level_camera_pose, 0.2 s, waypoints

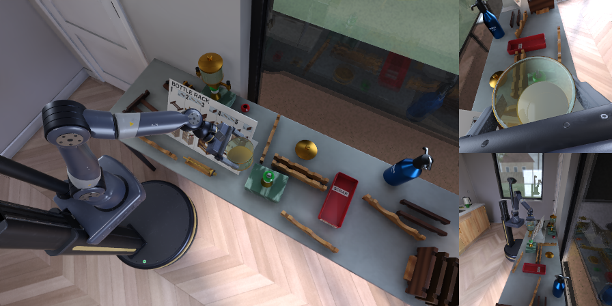R 4 841 345, 74 62 -28, -35 0 -94, 101. Base. Camera 1934, -4 92 38, 100 4 0
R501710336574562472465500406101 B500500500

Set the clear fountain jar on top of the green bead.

R505710335574562473465500406091
